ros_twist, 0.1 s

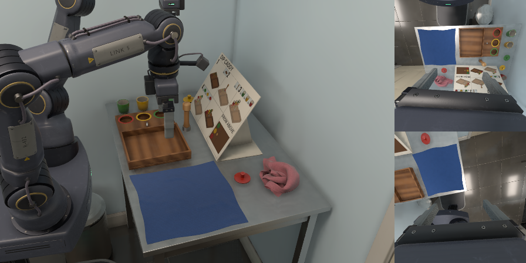R 406 -183 414, 0 0 -100, 0 -100 0, 110. L 467 166 499, 0 0 -100, 0 100 0, 110. Base. Camera 315 -951 900, 18 81 -56, 98 -20 2

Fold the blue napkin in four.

right_twist: {linear: {x: -0.004, y: -0.002, z: 0.001}, angular: {x: 0.00, y: 0.00, z: 0.00}}
right_gripper: {position: 0.110}
left_twist: {linear: {x: -0.004, y: -0.003, z: 0.002}, angular: {x: 0.00, y: 0.00, z: 0.00}}
left_gripper: {position: 0.110}
cmd_vel: {linear: {x: 0.038, y: 0.006}, angular: {z: -0.06}}
